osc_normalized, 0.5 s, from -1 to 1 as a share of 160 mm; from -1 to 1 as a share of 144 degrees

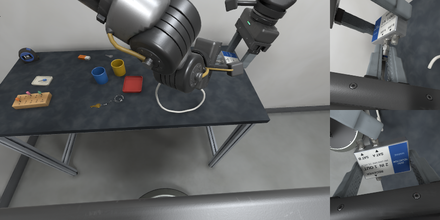R 491 -228 1044, 0 21 -98, 100 -1 -1, 74. L 483 -172 1052, 65 -62 -44, -40 21 -89, 10. Camera 122 -5 1343, 57 -3 -82, -6 -100 0

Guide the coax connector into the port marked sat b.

[0.000, 0.000, 0.000, 0.000, 0.000, 0.000, -0.17, 0.007, 0.002, 0.002, -0.001, 0.274, 0.063, 0.99]
